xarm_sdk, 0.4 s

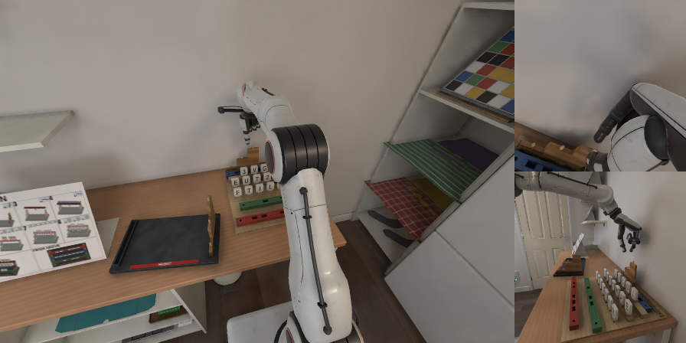R 845 -12 228, 1 -2 -100, 99 -16 1, 6, tips 21 47 176, 22 86 178, 9 62 106, -14 57 94, -30 55 84. Base. Camera 24 137 753, 73 -18 -66, -23 -97 0
arm.set_servo_cartesian([845.2, -12.2, 227.8, 179.5, 1.1, 80.9])
arm.set_gripper_position(36)
arm.move_thumb(21.1, 46.7, 176.5)
arm.move_index(22.3, 85.7, 177.9)
arm.move_middle(9.3, 61.9, 105.6)
arm.move_ring(-13.7, 57.1, 93.6)
arm.move_little(-30.4, 55.3, 84.5)
base.move(0.0, 0.0, 0.0)

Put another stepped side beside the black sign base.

arm.set_servo_cartesian([866.9, -27.2, 181.5, 177.4, 0.1, 90.1])
arm.set_gripper_position(37)
arm.move_thumb(21.0, 46.5, 176.5)
arm.move_index(21.9, 85.3, 177.8)
arm.move_middle(9.2, 62.0, 105.6)
arm.move_ring(-13.7, 57.2, 92.9)
arm.move_little(-30.2, 55.3, 84.4)
